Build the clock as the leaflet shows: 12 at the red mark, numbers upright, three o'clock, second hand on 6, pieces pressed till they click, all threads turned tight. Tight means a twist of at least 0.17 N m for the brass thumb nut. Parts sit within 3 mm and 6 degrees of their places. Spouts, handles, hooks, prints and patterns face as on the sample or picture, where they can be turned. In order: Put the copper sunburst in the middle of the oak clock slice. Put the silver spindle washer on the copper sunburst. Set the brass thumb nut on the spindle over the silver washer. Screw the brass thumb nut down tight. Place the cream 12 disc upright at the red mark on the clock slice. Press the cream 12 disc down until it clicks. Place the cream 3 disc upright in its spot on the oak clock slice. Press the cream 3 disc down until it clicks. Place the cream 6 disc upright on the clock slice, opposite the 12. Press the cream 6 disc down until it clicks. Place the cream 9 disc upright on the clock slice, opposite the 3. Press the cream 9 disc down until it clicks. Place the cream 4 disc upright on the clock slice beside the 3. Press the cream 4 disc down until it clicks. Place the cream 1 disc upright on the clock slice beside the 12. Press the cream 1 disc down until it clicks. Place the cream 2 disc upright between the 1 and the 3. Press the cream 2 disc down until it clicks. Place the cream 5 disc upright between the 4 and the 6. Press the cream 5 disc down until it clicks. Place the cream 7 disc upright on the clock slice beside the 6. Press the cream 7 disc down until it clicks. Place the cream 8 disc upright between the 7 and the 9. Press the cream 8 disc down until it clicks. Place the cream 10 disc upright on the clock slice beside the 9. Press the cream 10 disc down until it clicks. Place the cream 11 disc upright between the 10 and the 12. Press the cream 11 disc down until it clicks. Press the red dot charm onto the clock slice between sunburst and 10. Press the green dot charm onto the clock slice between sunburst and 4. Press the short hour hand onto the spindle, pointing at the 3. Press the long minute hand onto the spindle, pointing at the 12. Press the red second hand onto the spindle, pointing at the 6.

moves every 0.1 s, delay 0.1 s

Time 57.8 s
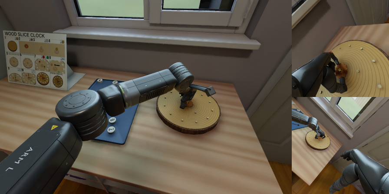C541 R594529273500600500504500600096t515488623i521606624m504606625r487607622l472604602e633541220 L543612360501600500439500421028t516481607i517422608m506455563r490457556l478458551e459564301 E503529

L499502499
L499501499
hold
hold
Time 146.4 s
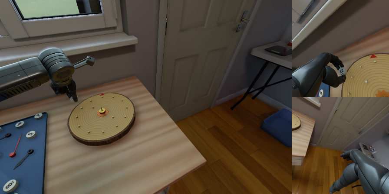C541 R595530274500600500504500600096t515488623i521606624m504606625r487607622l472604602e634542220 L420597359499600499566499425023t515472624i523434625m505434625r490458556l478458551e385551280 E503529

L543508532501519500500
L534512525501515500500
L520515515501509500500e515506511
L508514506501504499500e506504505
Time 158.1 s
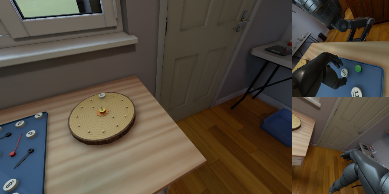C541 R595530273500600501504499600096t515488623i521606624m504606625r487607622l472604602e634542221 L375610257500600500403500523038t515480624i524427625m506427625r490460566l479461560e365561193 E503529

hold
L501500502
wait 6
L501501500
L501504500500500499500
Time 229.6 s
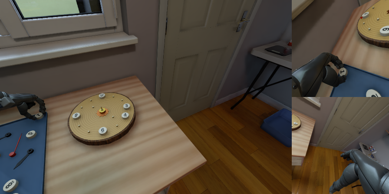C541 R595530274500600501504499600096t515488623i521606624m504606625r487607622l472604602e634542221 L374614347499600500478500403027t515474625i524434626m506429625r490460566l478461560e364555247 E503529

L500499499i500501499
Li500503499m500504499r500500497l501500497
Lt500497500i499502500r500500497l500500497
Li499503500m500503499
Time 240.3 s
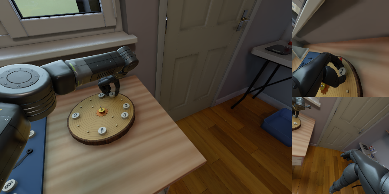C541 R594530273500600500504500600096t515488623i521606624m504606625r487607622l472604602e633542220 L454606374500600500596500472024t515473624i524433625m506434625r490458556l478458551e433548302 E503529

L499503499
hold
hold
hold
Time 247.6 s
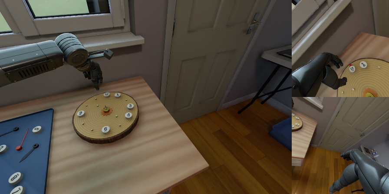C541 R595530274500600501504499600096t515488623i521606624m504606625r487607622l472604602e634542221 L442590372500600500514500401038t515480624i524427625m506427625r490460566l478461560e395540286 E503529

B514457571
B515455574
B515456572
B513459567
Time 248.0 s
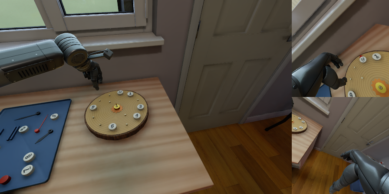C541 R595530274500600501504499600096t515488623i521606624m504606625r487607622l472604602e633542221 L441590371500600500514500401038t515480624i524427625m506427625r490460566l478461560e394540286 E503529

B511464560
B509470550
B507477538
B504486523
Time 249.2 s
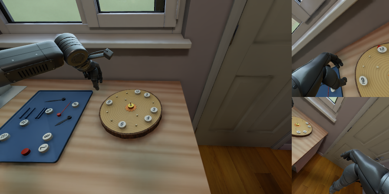C541 R595530274500600500504500600096t515488623i521606624m504606625r487607622l472604602e633542220 L441590371500600499514499401038t515480624i524427625m506427625r490460566l478461560e394540286 E503529

hold
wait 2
E512500
E538502
E569503
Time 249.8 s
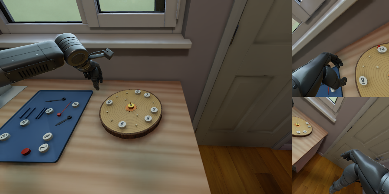C541 R596530271500600500506500600096t515488623i521606624m504606625r487607622l472604602e633542217 L445590372500600499512499401038t515480624i524427625m506427625r490460566l478461560e395540288 E504529

E589505
E587504
E564503
hold
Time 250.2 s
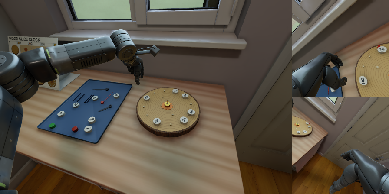C541 R605530237500600501539500592096t515488623i521606624m504606625r487607622l472604602e623542173 L496590382500600500479499402038t515480624i524427625m506427625r490460566l478461560e421540319 E524530

hold
hold
hold
hold
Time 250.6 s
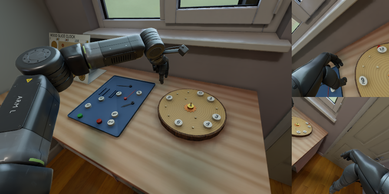C540 R605530228500600501546500589096t515488623i521606624m504606625r487607622l472604602e618542163 L509590382500600500471499404038t515480624i524427625m506427625r490460566l478461560e429540325 E529530

hold
L498498500
L495496500501501500500
L488495501501504500500
L479495503500507500500
L465496506500511499500
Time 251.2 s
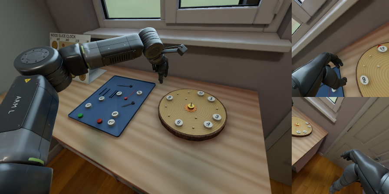C540 R605530228500600501547500589096t515488623i521606624m504606625r487607622l472604602e618542163 L506589382500600500467500406038t515480624i524427625m506427625r490460566l478461560e425541324 E529530

L453497508500515499500
L443500510500518500500
L439503511499519500500e458512483
L437508512500520500500e463512483
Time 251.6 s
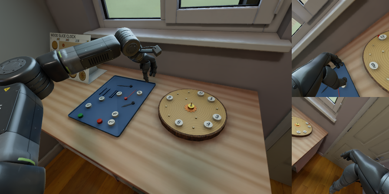C540 R605530228500600501547499589096t515488623i521606624m504606625r487607622l472604602e618542163 L486588386500600500447500415038t515480624i524427625m506427625r490460566l478461560e407546318 E529530

L437512512500521500500
L439518511500520500500
L442522510500519500500
L452529508500516500500
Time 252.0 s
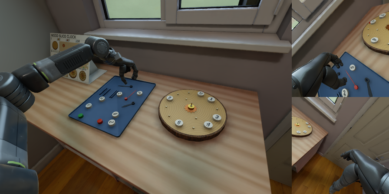C540 R606530228500600501547500589096t515488623i521606624m504606625r487607622l472604602e618542163 L464594390500600500428500431038t515480624i524427625m506427625r490460566l478461560e398551313 E529530

L464533506501513500500
L479531503501508501500
L491524501
L498515500500501500500
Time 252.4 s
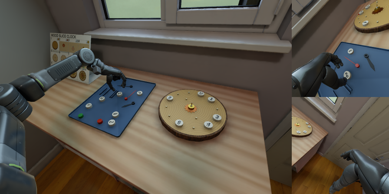C540 R606530228500600500547500589096t515488623i521606624m504606625r487607622l472604602e618542163 L448607393501600500417501445038t515480624i524427625m506427625r490460566l478461560e395557311 E529530

L500507500
L500501499
hold
hold
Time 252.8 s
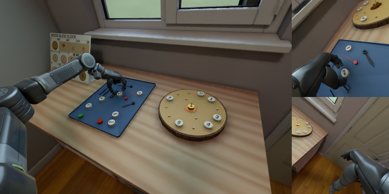C540 R606530228500600500547500589096t515488623i521606624m504606625r487607622l472604602e618542163 L448611393501600500416501446038t515480624i524427625m506427625r490460566l478461560e395559311 E529530

hold
hold
hold
L501499499
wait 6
L500500499500500501500
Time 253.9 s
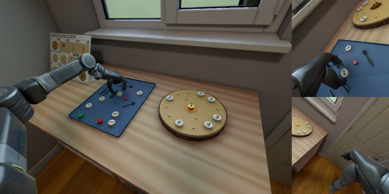C540 R606530228500600500547500589096t515488623i521606624m504606625r487607622l472604602e618542163 L448611393501600500416500446038t515480624i524427625m506427625r490460566l478461560e395559311 E529530

L500502499
L501506499
L500509500t500498500i500502500m500503500
L500508500t500496500i500504500m500505500
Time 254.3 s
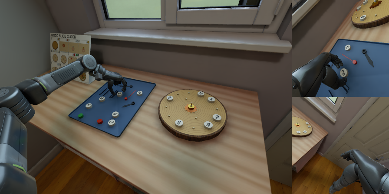C540 R606530228500600500547500589096t515488623i521606624m504606625r487607622l472604602e618542163 L448614393500600500416500446038t515480624i524427625m506427625r490460566l478461560e396559312 E529530

L500504500i500504500
L500501499t500496500i500504500m500505500
Lt500497500i500504500m500505500
Lt500497500i500504500m500505500
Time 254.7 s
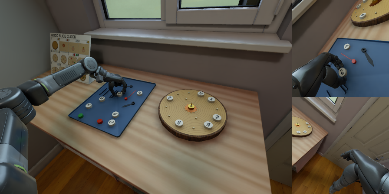C540 R606530228500600500547500589096t515488623i521606624m504606625r487607622l472604602e618542163 L448615393500600500416500446029t515476624i524432625m506433625r490460566l478461560e396560312 E529530

Lt500501500i500504500m501500500
Li500504500m500499500
Lt500499500i500499500m500501500
Lt500492499i500501500m500504499r500500499l501500499
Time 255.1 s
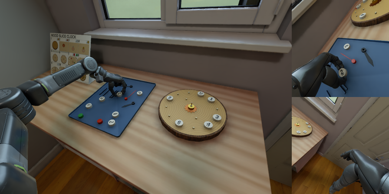C540 R606530228500600500547500589096t515488623i521606624m504606625r487607622l472604602e618542163 L448615393500600500416500446028t515477624i524436625m506434626r490460566l478461560e396560312 E529530

Lt501488498i499502499m500506498r500500497l501500497
Lt500494499m500504499
L500498499t500493499i499504499r500500497l501500497
L500496499t500492498m500505498r500500497l501500497
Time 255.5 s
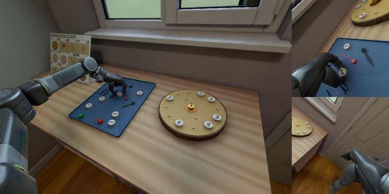C540 R606530228500600500547500589096t515488623i521606624m504606625r487607622l472604602e618542163 L448615393500600500416500446025t516475624i523435625m506435626r490460563l479461557e396560312 E529530

L500490499e499493499
L501481499t500490498i500505499m500506498r500500497l500500498
L510473496r500500497l500500498
L525468489500499500500l500500498
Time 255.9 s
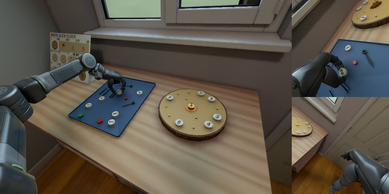C540 R605530228500600500547500589096t515488623i521606624m504606625r487607622l472604602e618542163 L448610392500600500416500446024t515475624i524435625m507435625r490460560l479461554e396557311 E529530

L541468483500498500500t500489498m499506498r500499498l500499498
L554473478500497500500r500499498
L562479475500497500500t501488497i499505499m499507498e514488509
L564484474500496500500t501487496i499506498r499499499l500499499e519485511
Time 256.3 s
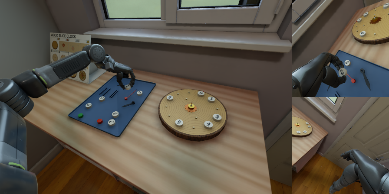C540 R605530228500600500547500589096t515488623i521606624m504606625r487607622l472604602e618542163 L470598384500600500418500443024t515474625i524435625m506435626r490459557l479460552e399552313 E529530

L565488474500496500500m500507497
L566490473500496500500t501487497r500499499l500499499
L564494473500496500500r500499499
L565495474500496499500e538488515
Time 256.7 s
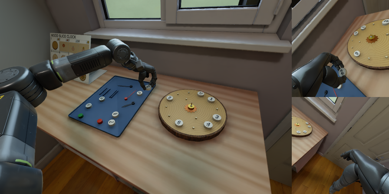C540 R606530228500600500547500589096t515488623i521606624m504606625r487607622l472604602e618542163 L497594374499600500421499438024t516474624i524436625m506436625r490458556l478459551e411548320 E529530

L565496474500496499500e543486514
L564498473500497499500e549488513
L566499472500497500500e554491511
L565501473500496500500e558493508
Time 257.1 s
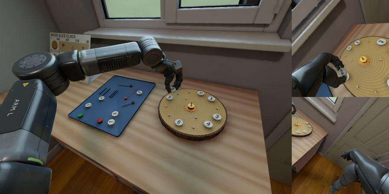C540 R605530228500600500547500589096t515488623i521606624m504606625r487607622l472604602e618542163 L521594365499600500424500435024t516474624i524436625m506436625r490458556l478459551e424543324 E529530

L564504474500496499500e559494504
L564506475500496499500e562498500
L560509476500496499500e560501496
L552512478501497499500e554503493
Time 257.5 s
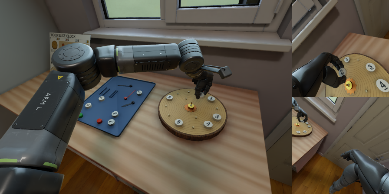C540 R605530228500600501547500589096t515488623i521606624m504606625r487607622l472604602e618542163 L548596354499600499428499431024t516474624i524436625m506436625r490458556l478459551e449541326 E529530

L540517482501498499500e543507493
L524519490
L509516496500499500500
L502509499
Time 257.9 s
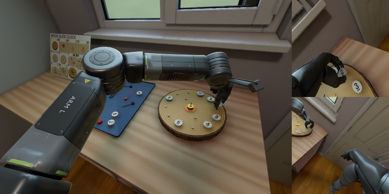C540 R605530228500600501547500588096t515488623i521606624m504606625r487607622l472604602e617542163 L563604349500600500430500429024t516474624i524436625m506436625r490458556l478459551e466544324 E529530

L499504499
hold
hold
hold
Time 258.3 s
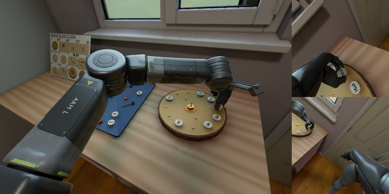C540 R605530228500600501547500589096t515488623i521606624m504606625r487607622l472604602e618542163 L563606349499600500430500429024t516474624i524436625m506436625r490458556l478459551e467545324 E529530

hold
hold
Lt500486497m500506498r500499500
L498498501
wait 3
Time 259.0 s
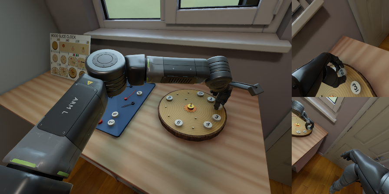C540 R605530228500600501547500589096t515488623i521606624m504606625r487607622l472604602e618542163 L563605349499600500430500429024t515474624i524436625m506436625r490457556l478459551e467545324 E529530

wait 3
L498501499500498499500
L497504498500496499500
L497505499
L498505499
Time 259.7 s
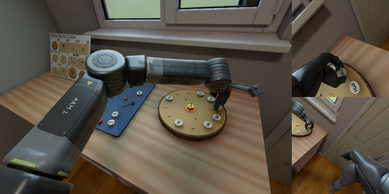C540 R605530228500600501547500589096t515488623i521606624m504606625r487607622l472604602e618542163 L562607349500600500432500426024t515474624i524436625m506436625r490457556l478459551e467546324 E529530

L499504499
L499503499
hold
hold
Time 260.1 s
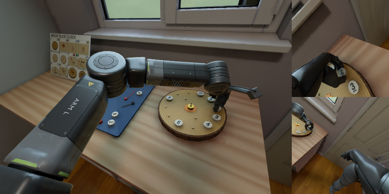C540 R605530228500600501547500589096t515488623i521606624m504606625r487607622l472604602e618542163 L562608349500600500433500426024t515474624i524436625m506435625r490457556l478459551e467547325 E529530

Lt500493499i499503500m500504499
L499498500t500501500i500501500m500501500
Li500499500m500499500
L499497499t500501500i500498500m500498500
L499495499t500501500i500497500m500497500
L498493499t500502500i500497500m500497500
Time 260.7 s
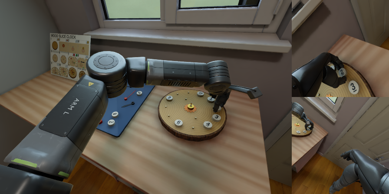C540 R605530228500600500547500589096t515488623i521606624m504606625r487607622l472604602e618542163 L562608349500600500433500426027t515476625i524434625m506434626r490457556l478459551e467547324 E529530

L498492500t500504500i500497500m500496500
L497491499t500495500i500503500m500504500r500503510l501502509
L498493499t500491500i500505500m500506500
L498495500t500488500
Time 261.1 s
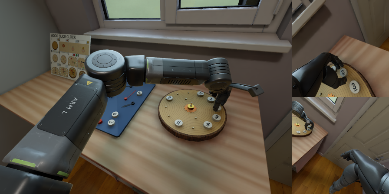C540 R605530228500600501547500589096t515488623i521606624m504606625r487607622l472604602e618542163 L562605348500600500432500426032t515478625i524432625m506431626r490458558l479459552e467545324 E529530

L499497500t500494500i500506500m500506500l500500502
Li500503500m500502500
Lt500496498i499503499m500504498r500500499
Lt500498500i500502500m500502500r500499500
